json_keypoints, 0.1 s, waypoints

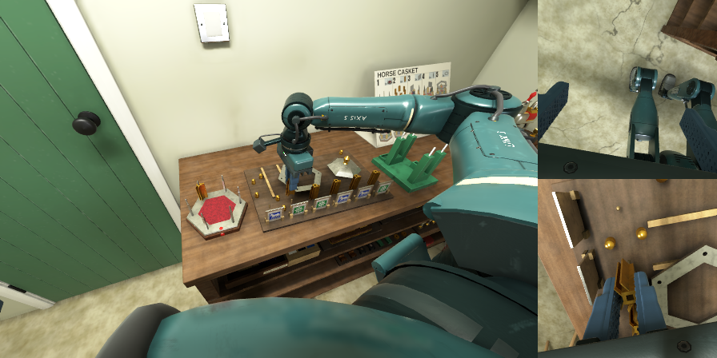R 411 -287 99, -1 -1 -100, 99 -17 0, 16. L 304 262 233, 1 1 -100, 0 -100 -1, 110. Base. Head -29 43. Camera 101 -41 485, 63 -36 -69, -49 -87 0
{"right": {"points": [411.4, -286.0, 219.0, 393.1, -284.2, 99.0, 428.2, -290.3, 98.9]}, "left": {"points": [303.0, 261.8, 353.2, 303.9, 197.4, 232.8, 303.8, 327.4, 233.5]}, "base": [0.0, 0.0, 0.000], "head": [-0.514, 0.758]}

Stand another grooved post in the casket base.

{"right": {"points": [417.4, -267.0, 239.2, 406.6, -267.7, 119.2, 426.5, -269.2, 119.1]}, "left": {"points": [303.0, 263.2, 353.0, 303.0, 198.2, 233.0, 303.0, 328.2, 233.0]}, "base": [-0.2, -0.2, 0.000], "head": [-0.498, 0.760]}
